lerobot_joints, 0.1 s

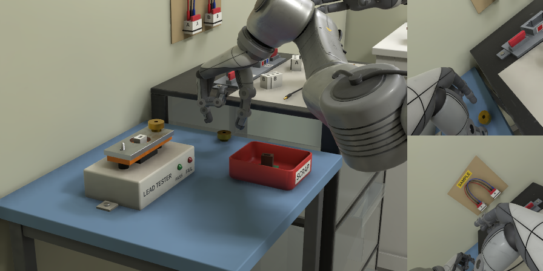R joints 11 42 9 130 60 -53 92, 611 -288 230, 34 93 -11, 92 -35 -14, 104, tips 9 -10 133, 25 112 135, 7 113 135, -11 113 131. L joints 67 14 -58 78 31 -81 63, 752 -68 43, 0 1 -100, -99 10 0, 30, tips 13 -19 134, 16 -83 136, 6 -47 80, -11 -43 71. Torso joints 640. Camera 343 1008 443, 36 -86 -35, -92 -38 -1
{"right_j1.pos": 11.2, "right_j2.pos": 42.5, "right_j3.pos": 8.7, "right_j4.pos": 130.3, "right_j5.pos": 60.3, "right_j6.pos": -52.9, "right_j7.pos": 92.3, "right_grip.pos": 100, "right_thumb_x.pos": 8.8, "right_thumb_y.pos": -9.9, "right_thumb_z.pos": 133.1, "right_index_x.pos": 24.9, "right_index_y.pos": 112.2, "right_index_z.pos": 134.9, "right_middle_x.pos": 6.5, "right_middle_y.pos": 112.7, "right_middle_z.pos": 135.3, "right_ring_x.pos": -11.4, "right_ring_y.pos": 113.1, "right_ring_z.pos": 131.4, "left_j1.pos": 67.0, "left_j2.pos": 14.4, "left_j3.pos": -58.1, "left_j4.pos": 78.2, "left_j5.pos": 31.1, "left_j6.pos": -81.3, "left_j7.pos": 63.0, "left_grip.pos": 29, "left_thumb_x.pos": 13.4, "left_thumb_y.pos": -18.9, "left_thumb_z.pos": 134.3, "left_index_x.pos": 16.2, "left_index_y.pos": -82.6, "left_index_z.pos": 135.6, "left_middle_x.pos": 6.4, "left_middle_y.pos": -47.4, "left_middle_z.pos": 79.9, "left_ring_x.pos": -10.6, "left_ring_y.pos": -43.4, "left_ring_z.pos": 71.3, "t1.pos": 639.8}

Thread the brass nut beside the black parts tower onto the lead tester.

{"right_j1.pos": 11.2, "right_j2.pos": 42.5, "right_j3.pos": 8.7, "right_j4.pos": 130.3, "right_j5.pos": 60.4, "right_j6.pos": -52.9, "right_j7.pos": 92.3, "right_grip.pos": 100, "right_thumb_x.pos": 8.8, "right_thumb_y.pos": -9.9, "right_thumb_z.pos": 133.1, "right_index_x.pos": 24.9, "right_index_y.pos": 112.2, "right_index_z.pos": 134.9, "right_middle_x.pos": 6.5, "right_middle_y.pos": 112.7, "right_middle_z.pos": 135.4, "right_ring_x.pos": -11.4, "right_ring_y.pos": 113.1, "right_ring_z.pos": 131.4, "left_j1.pos": 66.8, "left_j2.pos": 14.4, "left_j3.pos": -58.3, "left_j4.pos": 78.0, "left_j5.pos": 30.9, "left_j6.pos": -80.9, "left_j7.pos": 63.0, "left_grip.pos": 28, "left_thumb_x.pos": 13.9, "left_thumb_y.pos": -20.9, "left_thumb_z.pos": 134.3, "left_index_x.pos": 16.2, "left_index_y.pos": -80.5, "left_index_z.pos": 135.6, "left_middle_x.pos": 6.4, "left_middle_y.pos": -47.5, "left_middle_z.pos": 80.2, "left_ring_x.pos": -10.6, "left_ring_y.pos": -43.5, "left_ring_z.pos": 71.1, "t1.pos": 639.6}
